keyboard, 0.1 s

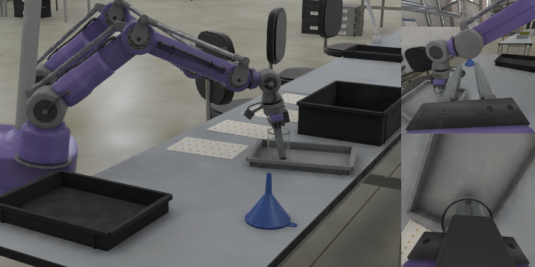R 255 665 2004, 21 98 3, 10 1 -99, 12. L 102 461 2081, 12 0 -99, -99 0 -12, 29. Camera 692, 0 29 96, 100 0 0

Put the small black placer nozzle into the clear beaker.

R> z15
